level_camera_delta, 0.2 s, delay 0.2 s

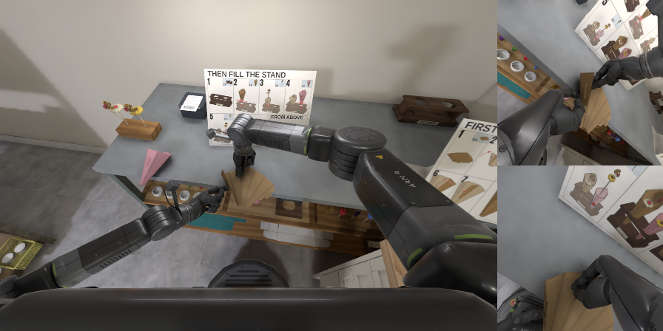R -36 606 399, -6 85 -53, 11 53 84, 0, tips 13 39 124, 23 45 124, 5 48 122, -10 41 60, -22 40 55. L -67 583 275, 97 24 8, 20 -56 -80, 0, tips 33 -78 95, 28 -111 121, 5 -40 64, -9 -37 59, -22 -38 55. Base. Head 0 54. Camera 620, 0 81 59, 100 0 0

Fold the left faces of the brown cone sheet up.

R499507496499500500501t501505499i502506501m501505502r499500501l501499500 L479518497500500500500t500499500i501500500m500499500r500500500l500500500 B500500500
